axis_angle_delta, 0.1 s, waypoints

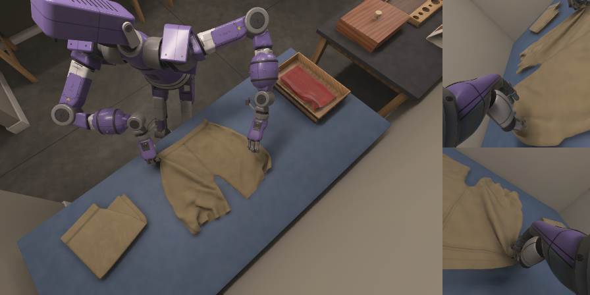R 397 67 31, 3 2 -100, 91 41 4, 0, tips 11 50 120, 22 55 125, 3 59 126, -12 50 122. L 277 543 108, 20 19 -96, -95 29 -14, 43, tips 15 -18 124, 21 -76 125, 4 -76 126, -13 -77 122. Base. Camera 705 481 1059, -37 -9 -92, -17 99 -3

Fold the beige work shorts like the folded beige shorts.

right position: -0.4 0.7 0.0; rotation: 0.00 0.00 1.00 2.0; thumb: 0.9 2.4 -1.5; index: -0.3 -2.1 -1.0; middle: 0.1 -1.3 -0.6; ring: 0.0 0.0 0.0
left position: -2.1 0.2 0.0; rotation: 0.09 -0.03 1.00 0.9; gripper: 4.3; thumb: 0.0 0.0 0.0; index: 0.0 0.0 0.0; middle: 0.0 0.1 0.0; ring: 0.0 0.0 0.0
base: 0.1 0.6 -1.9
